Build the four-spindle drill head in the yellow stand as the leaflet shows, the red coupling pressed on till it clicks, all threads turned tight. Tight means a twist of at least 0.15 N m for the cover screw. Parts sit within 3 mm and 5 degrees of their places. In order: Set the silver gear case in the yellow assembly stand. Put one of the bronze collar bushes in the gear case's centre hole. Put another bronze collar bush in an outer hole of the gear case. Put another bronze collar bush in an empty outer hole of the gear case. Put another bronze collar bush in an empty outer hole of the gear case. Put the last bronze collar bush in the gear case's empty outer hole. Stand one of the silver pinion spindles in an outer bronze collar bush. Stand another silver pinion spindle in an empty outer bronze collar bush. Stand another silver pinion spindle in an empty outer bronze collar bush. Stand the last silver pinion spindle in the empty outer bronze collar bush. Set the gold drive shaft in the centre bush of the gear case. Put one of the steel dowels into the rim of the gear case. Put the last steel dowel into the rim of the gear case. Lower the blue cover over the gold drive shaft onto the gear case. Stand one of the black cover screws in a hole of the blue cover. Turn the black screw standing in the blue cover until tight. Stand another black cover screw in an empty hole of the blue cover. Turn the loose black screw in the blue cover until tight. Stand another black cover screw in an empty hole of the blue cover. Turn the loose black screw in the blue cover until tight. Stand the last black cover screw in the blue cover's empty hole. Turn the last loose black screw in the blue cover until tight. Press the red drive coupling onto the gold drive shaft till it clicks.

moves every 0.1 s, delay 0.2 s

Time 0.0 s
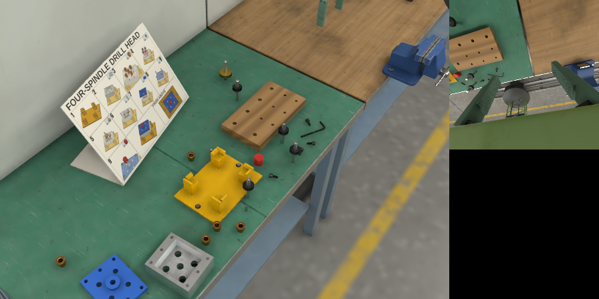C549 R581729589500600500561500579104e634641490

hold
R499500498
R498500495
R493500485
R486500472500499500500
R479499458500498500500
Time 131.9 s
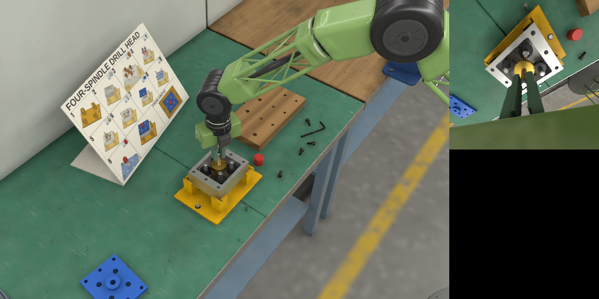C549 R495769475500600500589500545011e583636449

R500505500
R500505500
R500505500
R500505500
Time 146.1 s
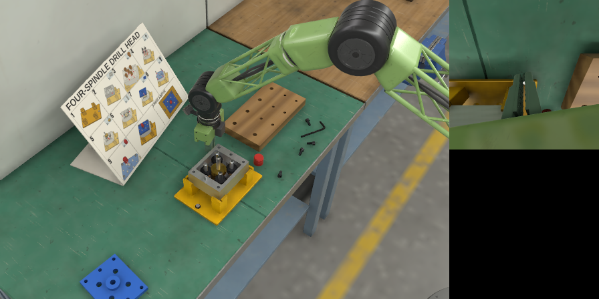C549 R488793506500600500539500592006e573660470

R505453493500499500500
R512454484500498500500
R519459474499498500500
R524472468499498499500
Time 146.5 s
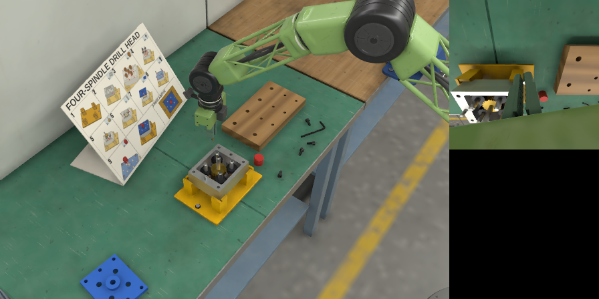C549 R491774502500600500538500593006e580646465

R525488466500498499500
R520506472500498499500
R514516482
R506518492499499500500
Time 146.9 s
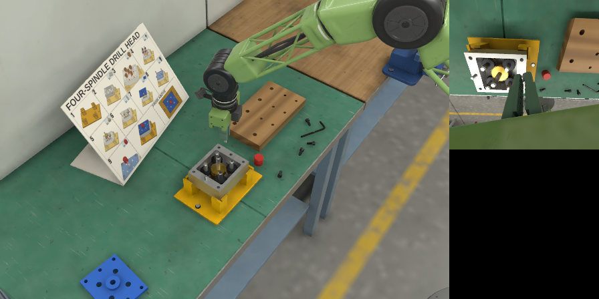C549 R501767488500600500535500594006e587634457

R502511497
R501504499
R500502500
hold
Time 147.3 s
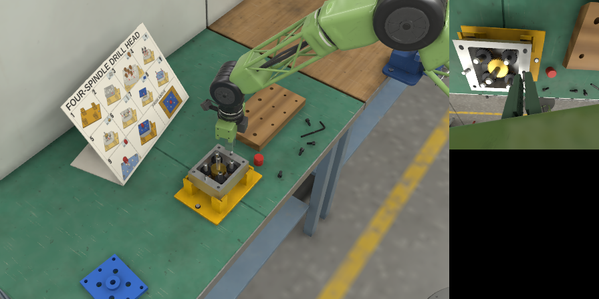C549 R503773486500600499534501594006e586635457

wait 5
R499501500
R499502500
R500504500
R500504500
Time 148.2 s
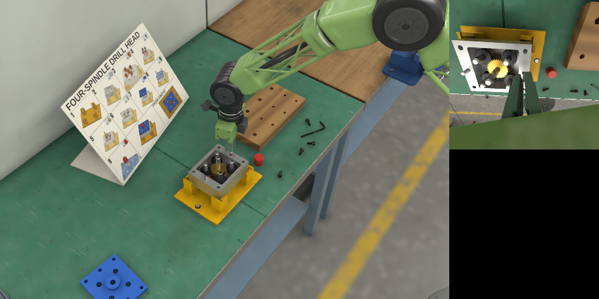C549 R503773486500600499534501594006e586635457

R500505500
R500505500
R500506500
R500506500
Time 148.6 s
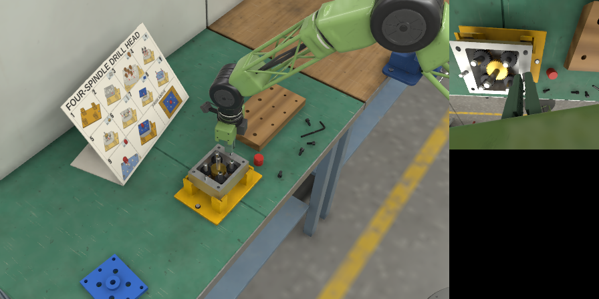C549 R503775486500600499534501594006e585636457

R500505500501500500500
R500504500
R500503500
R500502500
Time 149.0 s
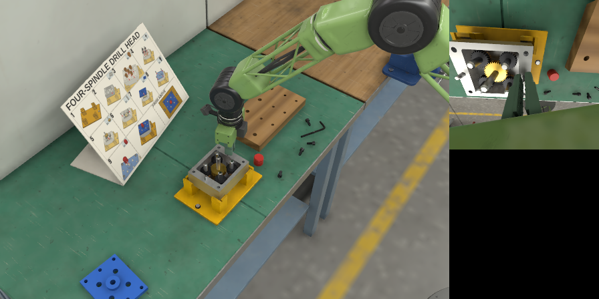C549 R503777486500600500534500594006e584637457

hold
R500501500500500500510
hold
hold
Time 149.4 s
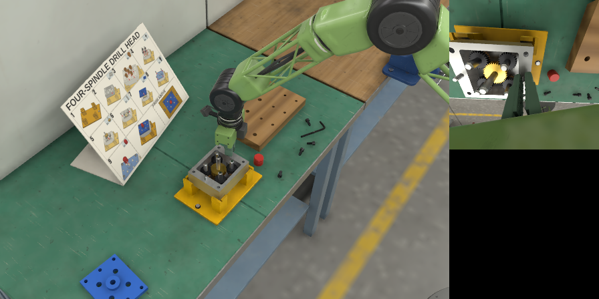C549 R503778486500600500534500594007e584637457

hold
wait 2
R500496500
R500491500
R500479500
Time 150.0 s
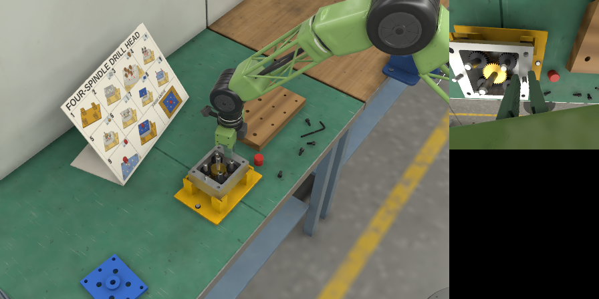C549 R503778486500600500534500594017e584637457

R500468500
R500462500
R500465500
R500477500
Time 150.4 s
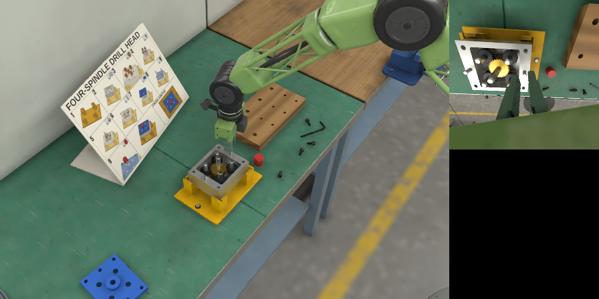C549 R503767486500600500534500594017e589631455

R500487500
hold
hold
R500500500
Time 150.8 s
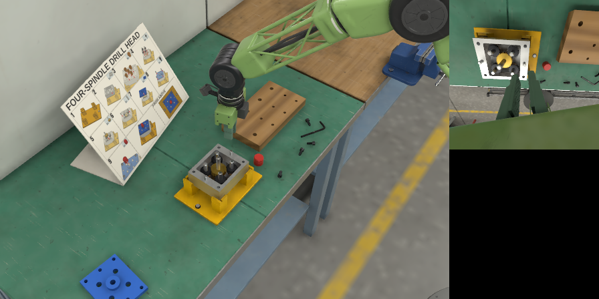C549 R503758486500600500534500594017e592628454

hold
B500501501
B501509510
B504524526
B507538541
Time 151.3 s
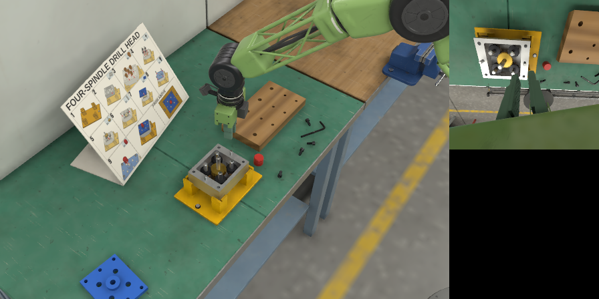C549 R502758485500600500534500594017e592628454

B509545548
B510542545
B509531534
B505515518
